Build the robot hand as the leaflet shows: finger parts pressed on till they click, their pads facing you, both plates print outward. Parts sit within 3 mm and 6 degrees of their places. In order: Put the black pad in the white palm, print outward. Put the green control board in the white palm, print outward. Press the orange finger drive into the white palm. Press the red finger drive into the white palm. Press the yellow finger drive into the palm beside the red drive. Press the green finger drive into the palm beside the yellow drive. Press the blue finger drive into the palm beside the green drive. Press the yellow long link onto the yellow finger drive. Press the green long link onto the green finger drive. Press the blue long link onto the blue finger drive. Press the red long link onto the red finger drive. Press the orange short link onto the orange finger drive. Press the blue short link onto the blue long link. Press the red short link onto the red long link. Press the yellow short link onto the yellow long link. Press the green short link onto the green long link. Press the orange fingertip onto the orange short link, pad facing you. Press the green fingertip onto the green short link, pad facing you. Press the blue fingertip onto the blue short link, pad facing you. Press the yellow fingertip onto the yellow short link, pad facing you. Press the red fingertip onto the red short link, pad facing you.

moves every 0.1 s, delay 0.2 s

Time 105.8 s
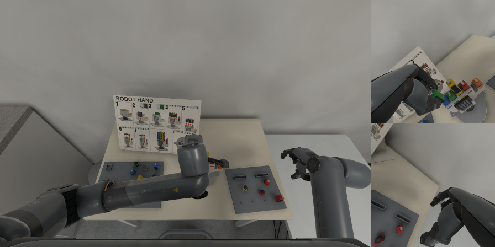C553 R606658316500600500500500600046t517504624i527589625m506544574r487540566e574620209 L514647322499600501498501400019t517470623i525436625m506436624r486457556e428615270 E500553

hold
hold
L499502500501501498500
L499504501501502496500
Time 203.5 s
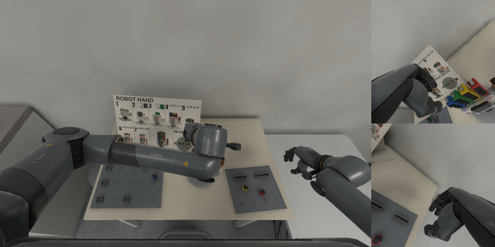C553 R607657316500600500500500600033t517522624i526571625m506572624r487540567e617584206 L497638327483598497518500402034t517478624i526428625m506429624r487460567e420591293 E500553

L448536505501492497500
L449537505501492496500e465501467
L449537505501492496500
L449537505502492496500
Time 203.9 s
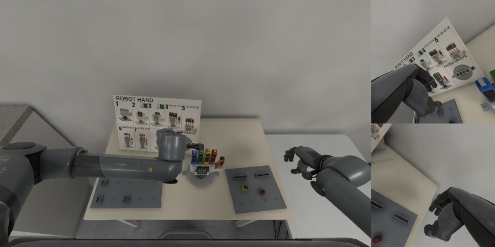C553 R607657316500600500500500600033t517522624i526571625m506572624r487540567e617584205 L474653329489599497530500405034t517478624i526428625m506429624r487460567e401591280 E500553

L449537505502492496500
L449537505502492496500e480493478
L450536505502492496500e484493481
L453535505502492497500e489497483
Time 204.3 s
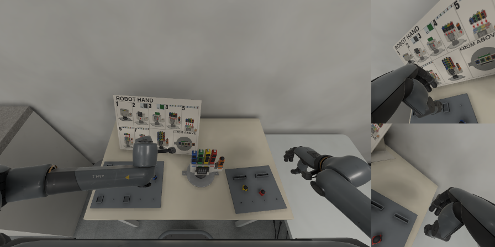C553 R607657316500600500500500600033t517522624i526571625m506572624r487540567e617584206 L455667331495600498540500408034t517478624i526428625m506429624r487460567e391589268 E500553

L466534503502494497500e497504488
L480531501502496498500e503509494
L492519500
hold
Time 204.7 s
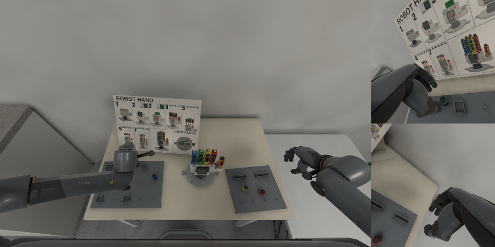C553 R607656316501600500500500600033t517522624i526571625m506572624r487540567e617584206 L437684333500600500550500413034t517478624i526428625m506429624r487460567e389590263 E500553

hold
L500499500
hold
hold
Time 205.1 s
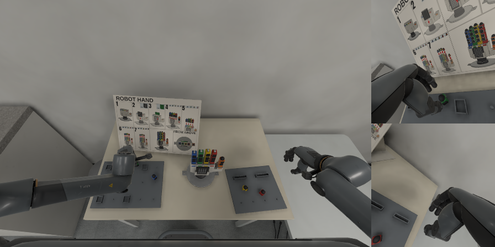C553 R607657316501600500500500600033t517522624i526571625m506572624r487540567e617584206 L437686333500600501550501413034t517478624i526428625m506429624r487460567e389590263 E500553

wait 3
L502507501
L504514501499500500500
L503515501
L502513500
